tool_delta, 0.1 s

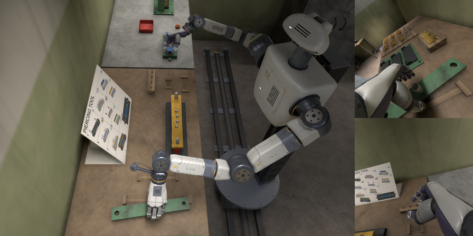R 1 993 1248, -24 64 -73, -95 0 32, 14, tips 15 26 125, 15 67 126, 6 43 74, -10 40 66, -21 39 60. L -62 1153 429, -14 99 2, -3 -2 100, 75, tips 15 -2 125, 21 -91 125, 4 -92 125, -13 -92 121, -27 -91 109. Base. Camera 1219, 3 79 61, 100 -4 0

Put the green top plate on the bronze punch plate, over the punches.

R500500500500500500499t500500500i500500500m500500500r500500500l500500500 L500500500500500500499t500500499i500500500m500500500r500500500l499498499 B500500500
